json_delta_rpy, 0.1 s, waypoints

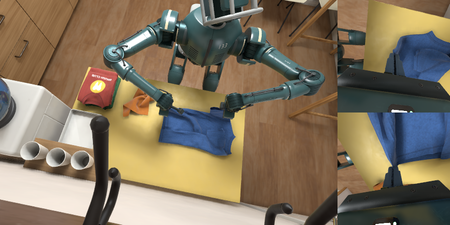R 380 -148 812, -23 0 -97, 97 1 -23, 2. L 349 173 875, -19 14 -97, 98 3 -19, 2. Base. Camera 750 -115 1796, -33 -1 -94, -20 98 6

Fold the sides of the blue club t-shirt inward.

{"right": {"position": {"x": 7.2, "y": 0.4, "z": 0.5}, "rotation": {"roll": -0.2, "pitch": 2.2, "yaw": 0.0}}, "left": {"position": {"x": 25.6, "y": -0.4, "z": 4.8}, "rotation": {"roll": 1.6, "pitch": -2.3, "yaw": -0.2}}, "base": {"forward": 0.1, "left": 0.1, "turn_left": 0.0}}
